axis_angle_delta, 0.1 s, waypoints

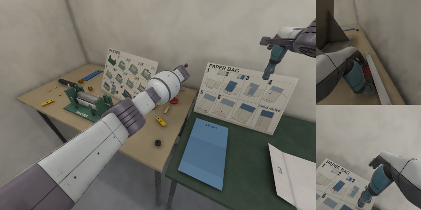R 779 -346 1156, 46 -17 -87, 82 -30 49, 119, tips 21 -14 152, 30 130 154, 6 130 155. L 1065 54 805, 40 -13 -91, -30 -95 0, 26, tips 24 -28 133, 24 -94 140, 9 -54 90. Base. Head 8 41. Camera 232 12 1356, 75 11 -66, 14 -99 0

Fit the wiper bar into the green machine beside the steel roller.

right position: 0.0 0.0 0.0; thumb: 0.0 0.0 0.0; index: 0.0 0.0 0.0; middle: 0.0 0.0 0.0
left position: -0.3 -0.3 3.0; rotation: 0.03 -0.66 -0.75 0.7; gripper: 1.1; thumb: 0.1 -0.7 -0.2; index: 0.1 0.7 -0.1; middle: 0.0 0.0 -0.4
base: 0.0 0.0 0.0
